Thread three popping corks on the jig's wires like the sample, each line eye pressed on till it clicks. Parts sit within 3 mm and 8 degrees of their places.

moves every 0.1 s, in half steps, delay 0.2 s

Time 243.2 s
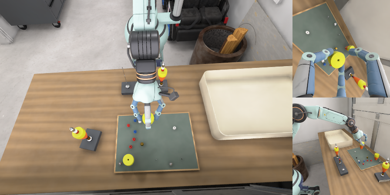C562 R497620299500583445414472457047t500468647i526515646m472517646e497543416

R478458595506502499500
R478458595506502499500
R478456597506502501500
R478460595506504501500
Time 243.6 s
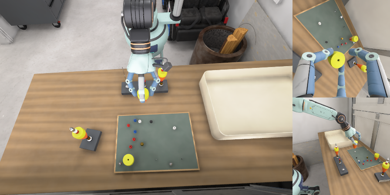C562 R493611319500585447413474458047t500468647i526515646m472517646e496532435

R480464595506504501500
R480470595506502501500
R479480591
R483488573504502499500
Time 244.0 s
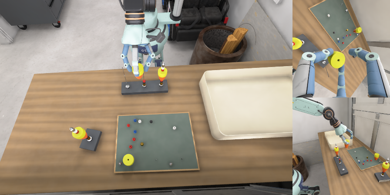C562 R488603340499586450412475459047t500468647i526515646m472517646e497526455

R488494550504502499500
R493498524
hold
R500500500502500502500
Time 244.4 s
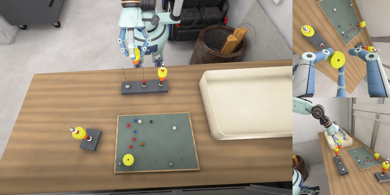C562 R486602352499587451412476459047t500468647i526515646m472517646e498525465

hold
hold
hold
hold
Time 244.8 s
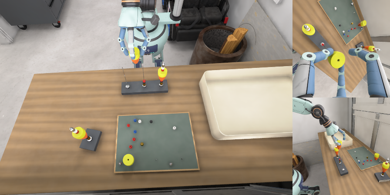C562 R486602353498588452412476459047t500468647i526515646m472517646e498525466

R519506502494500499500
R538512506485500497500
R537512508483500498500
R522512505483500498500
R511514502
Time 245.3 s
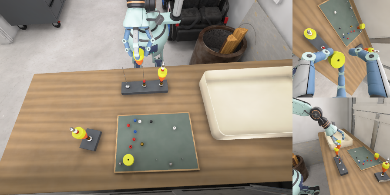C562 R491603353499583445412473461047t500468647i526515646m472517646e498525470

R502516502
R500518500
R500522498
R500540500
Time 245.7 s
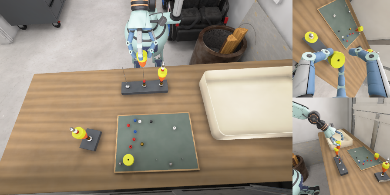C562 R492607353499581441412472462047t500468647i526515646m472517646e498525471

R500556500
R500556500
R500544500
R500526500
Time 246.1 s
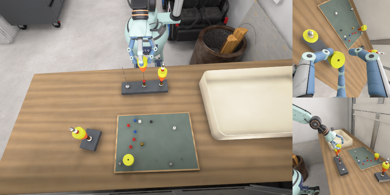C562 R492617353499581441412472462047t500468647i526515646m472517646e497525466

hold
hold
hold
R500496500t500501500m501498500
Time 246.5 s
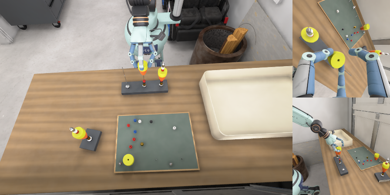C562 R492620353500581441412472462047t500468647i526515646m472517646e497525465

R500492500t500501500m501500500
R500480502t500498500i502501500m498501500
R500470502t500496500i504502500m496502500
R500476500t500495500i505503500m495502500
Rt500496500m497501500
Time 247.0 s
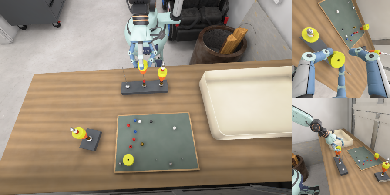C562 R492618354500581442412472462048t500468647i526515646m472517646e497525466

Rt500497500i503502501
Ri502501501m499500500
R499500496t500507500i496497501m505497500
R497498476t500512500i490494500m510494500
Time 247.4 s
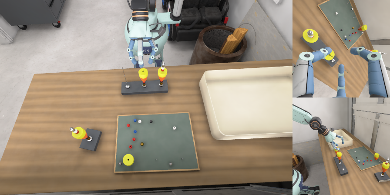C562 R492615353500581441412472462058t500462647i531518646m468519646e497525467

R493498450500498502500t500509500i493496500m507496500
R488518427507490503500t500503499i496498499m504498499
R483540414511484502500t500503500i497498500m503498500
R480552408511484502500t500503499i497498499m503498499
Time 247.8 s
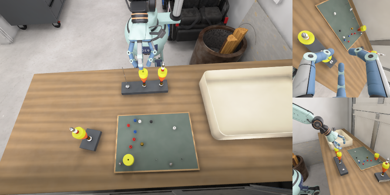C562 R491615346500582442413472461041t500472647i524514647m475515647e497526457

R480556408509484502500
R480558408509486502500t500501500i499500500m501499500
R479562406509486502500t500501500i498499500m501499500
R480562408509486504500
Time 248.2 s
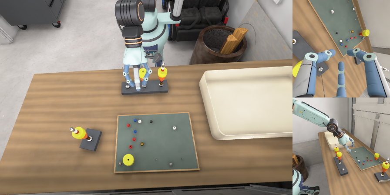C562 R488625329505586449418475449035t500474646i522513646m477513646e495531438

R480560408509486504500t500499500i501500500m499501500
R482560408509484502500t500500501i501501501m500500501
R482560410509484502500
R485564415509484502500
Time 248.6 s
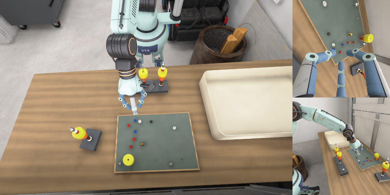C562 R483638309508590457424478439033t500475646i521512646m478512646e491545413

R489568425509486502500
R496562446507490503500
R500552465502494502500
R502530483500496500500
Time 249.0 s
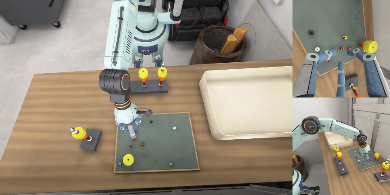C562 R480654289511594467433483428035t500475647i522513647m478513647e486572391

R501508496
hold
hold
hold
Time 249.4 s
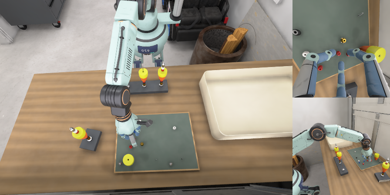C562 R480660286512594468435483426035t500475647i522513647m478513647e486576388

hold
hold
R503514495t500506500i495497500m505497500
R504528491
R504528491t500506500i495497500m505497500
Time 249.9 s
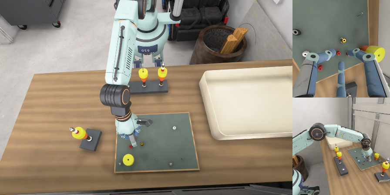C562 R480660286512594468435483426034t500475647i522513647m478513647e486576388

R503520493t500506500i495497500m505497500
R501510496t500503499i497498499m503498499
Rt500503498i496497498m504498498
Rt500503499i496497499m504498499
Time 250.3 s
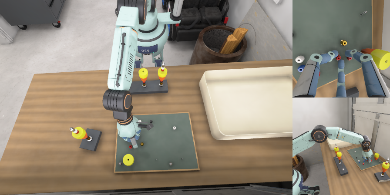C562 R481665284512594468435483426019t500484647i515509647m485509647e486580386

Ri497498499
R498496502m502498500
R499488504m502498499
R499468515
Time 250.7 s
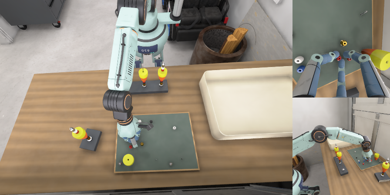C562 R481665285512594468435483426014t500485646i512507646m486509647e486580386

R498446529500502500500
R503426549500508500500m501497499
R508422566500512500500
R513424577502512500500
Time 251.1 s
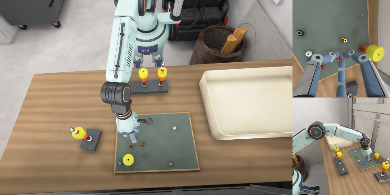C562 R481655291511594467433483428014t500485647i512507645m487509646e487568393

R516428582502512500500
R516428582502514500500
R516430582502514502500
R516432582502512502500
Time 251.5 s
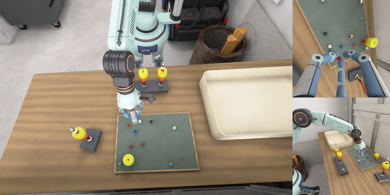C562 R484638308508594466426482435014t500485647i512507645m486508646e490548410

R516430582502512500500
R516430582502512500500
R517430584502514500500
R517438586502516500500
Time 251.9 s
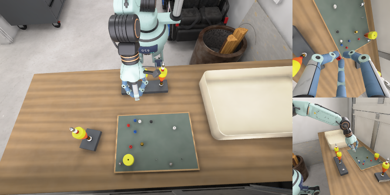C562 R487623326504594465421482442014t500485647i512507645m486508646e494535429

R518448592502518500500
R519476594502516500500
R518504590502512500500
R512520571502508500500
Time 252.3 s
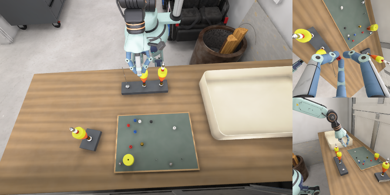C562 R491613346500594465414482452014t500485647i512507645m486508646e497527450

R508524545502506500500
R505516521
R501506506
hold
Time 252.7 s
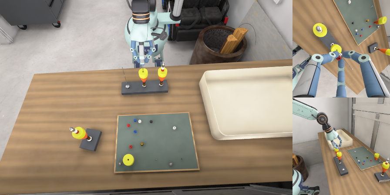C562 R493617357499594465412482456014t500485647i512507645m486508646e497526459

hold
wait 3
R496500493
R495500485502500500500
R497502484
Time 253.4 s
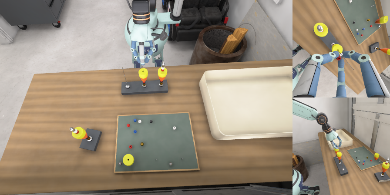C562 R493617357499594466412483456014t500485647i512507645m486508646e497526459

R497502488
R499506496
R500514500
R500520500
